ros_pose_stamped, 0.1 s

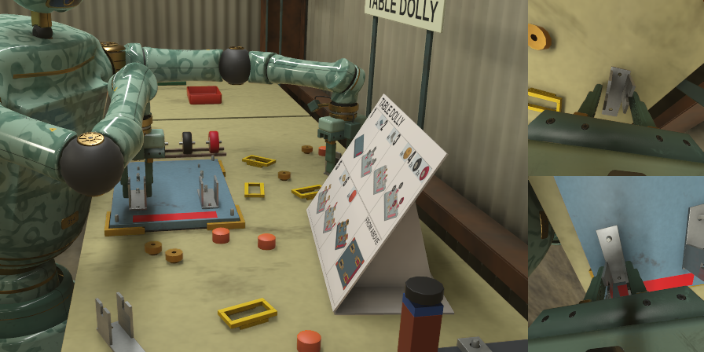R 338 -14 51, 0 0 -100, 87 50 -1, 34. L 666 364 29, 0 0 -100, 59 81 0, 49. Base. Camera 954 -1043 495, -30 89 -33, 94 33 2
right_pose: {position: {x: 0.3381, y: -0.0137, z: 0.0511}, orientation: {x: -0.500, y: -0.866, z: 0.003, w: 0.001}}
right_gripper: {position: 0.0335}
left_pose: {position: {x: 0.6661, y: 0.3643, z: 0.0287}, orientation: {x: 0.307, y: 0.952, z: 0.000, w: 0.001}}
left_gripper: {position: 0.0486}
base: {forward: 0.0000, left: 0.0000, turn_left: 0.000}

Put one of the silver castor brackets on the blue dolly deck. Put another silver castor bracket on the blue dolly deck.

right_pose: {position: {x: 0.3377, y: -0.0138, z: 0.0470}, orientation: {x: -0.500, y: -0.866, z: 0.003, w: 0.001}}
right_gripper: {position: 0.0000}
left_pose: {position: {x: 0.6657, y: 0.3644, z: 0.0284}, orientation: {x: 0.307, y: 0.952, z: 0.001, w: 0.001}}
base: {forward: 0.0001, left: 0.0000, turn_left: 0.000}
